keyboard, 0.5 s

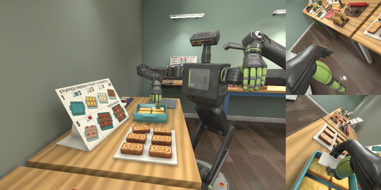R 98 293 924, -4 96 -28, -12 -28 -95, 34, tips 15 22 125, 23 71 126, 6 71 125, -10 41 65, -22 39 58. L 427 108 621, -1 100 -1, 45 1 89, 96, tips 15 12 123, 21 -106 124, 4 -106 125, -13 -107 122, -28 -104 102. Base. Camera 1247, 0 23 97, 100 0 0

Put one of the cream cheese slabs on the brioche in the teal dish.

R> d2 f44 w6 x1
